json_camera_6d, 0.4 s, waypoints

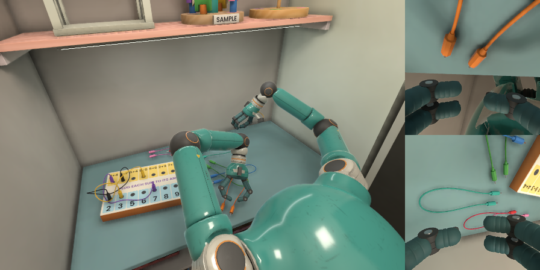R 175 -36 1060, -50 70 51, -72 0 -69, 22, tips 0 -20 129, 12 19 131, -12 19 131. L 122 256 819, -13 98 -18, 99 15 7, 22, tips 0 20 129, 12 -19 130, -12 -19 130. Base. Camera 716, -4 -84 -54
{"right": {"position": [0.175, -0.036, 1.060], "rotation": [0.484, 0.714, -0.506, -0.720, -0.004, -0.694], "gripper": 0.022, "thumb": [0.000, -0.020, 0.129], "index": [0.012, 0.019, 0.131], "middle": [-0.012, 0.019, 0.131]}, "left": {"position": [0.122, 0.256, 0.819], "rotation": [-0.095, 0.163, 0.982, 0.987, 0.147, 0.071], "gripper": 0.022, "thumb": [0.000, 0.020, 0.129], "index": [0.012, -0.019, 0.130], "middle": [-0.012, -0.019, 0.130]}, "base": [0.000, 0.000, 0.000]}

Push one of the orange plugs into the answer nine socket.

{"right": {"position": [0.175, -0.036, 1.060], "rotation": [0.484, 0.714, -0.506, -0.720, -0.004, -0.694], "gripper": 0.022, "thumb": [0.000, -0.020, 0.129], "index": [0.012, 0.019, 0.131], "middle": [-0.012, 0.019, 0.131]}, "left": {"position": [0.121, 0.262, 0.822], "rotation": [-0.094, 0.156, 0.983, 0.985, 0.155, 0.070], "gripper": 0.022, "thumb": [0.000, 0.020, 0.129], "index": [0.012, -0.019, 0.130], "middle": [-0.012, -0.019, 0.131]}, "base": [0.000, 0.000, 0.000]}
